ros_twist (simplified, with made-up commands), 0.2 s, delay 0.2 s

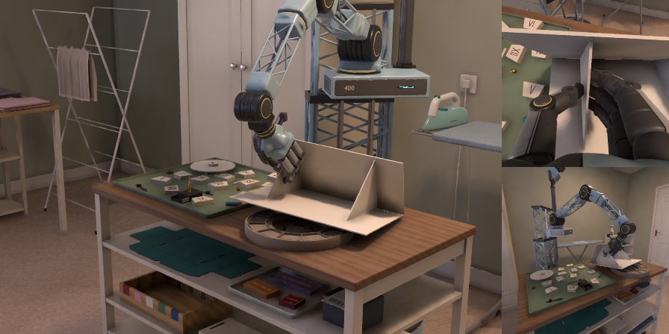R 623 -331 131, -49 40 -78, 64 77 0, 0, tips 0 -12 175, 30 7 178, 0 8 178, -30 8 178. Base. Camera 2712 -592 708, -96 7 -26, 7 100 0

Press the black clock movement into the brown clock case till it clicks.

twist: {linear: {x: -0.007, y: 0.066, z: 0.031}, angular: {x: -0.32, y: -0.38, z: -0.18}}
gripper: {position: 0.001}
thumb: {thumb_x: 0.000, thumb_y: 0.000, thumb_z: 0.000}
index: {index_x: 0.000, index_y: 0.000, index_z: 0.000}
middle: {middle_x: 0.000, middle_y: 0.000, middle_z: 0.000}
ring: {ring_x: 0.000, ring_y: 0.000, ring_z: 0.000}
cmd_vel: {linear: {x: 0.000, y: 0.000}, angular: {z: 0.00}}
